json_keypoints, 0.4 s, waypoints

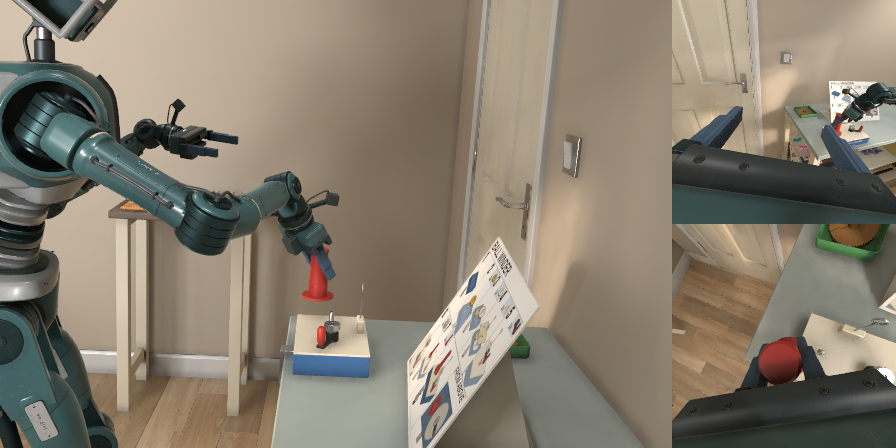R 568 -105 938, 50 16 -85, 31 -95 -1, 36. L 421 307 1146, 83 -55 -7, -55 -82 -17, 110. Base. Camera 118 -1557 1363, 30 93 -21, 95 -30 5
{"right": {"points": [508.1, -124.9, 1040.1, 559.0, -78.5, 938.0, 576.2, -131.8, 937.7]}, "left": {"points": [321.1, 373.3, 1154.3, 385.0, 254.4, 1134.7, 456.9, 360.3, 1157.2]}, "base": [0.0, 0.0, 0.000]}

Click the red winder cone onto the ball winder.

{"right": {"points": [514.7, -153.7, 1035.9, 567.6, -113.5, 933.7, 580.8, -154.4, 933.4]}, "left": {"points": [321.0, 373.3, 1154.4, 384.9, 254.4, 1134.7, 456.8, 360.3, 1157.3]}}
